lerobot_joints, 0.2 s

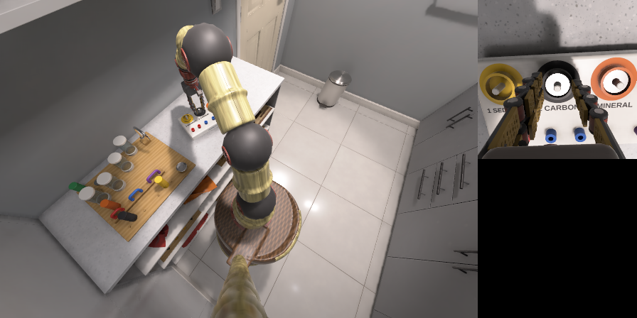R joints 30 21 31 76 1 52 -11, 591 -316 75, 1 0 -100, -33 -95 0, 41. Torso joints 178. Base. Camera 13 135 799, 25 -37 -89, -83 -55 0
{"j1.pos": 29.7, "j2.pos": 21.1, "j3.pos": 30.6, "j4.pos": 75.6, "j5.pos": 0.6, "j6.pos": 51.9, "j7.pos": -11.0, "grip.pos": 31, "t1.pos": 177.6, "forward.pos": 0.0, "left.pos": 0.0, "turn_left.pos": 0.0}

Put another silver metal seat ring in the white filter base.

{"j1.pos": 29.7, "j2.pos": 21.0, "j3.pos": 30.6, "j4.pos": 75.6, "j5.pos": 0.5, "j6.pos": 51.9, "j7.pos": -10.9, "grip.pos": 36, "t1.pos": 177.6, "forward.pos": 0.0, "left.pos": -0.1, "turn_left.pos": 0.0}
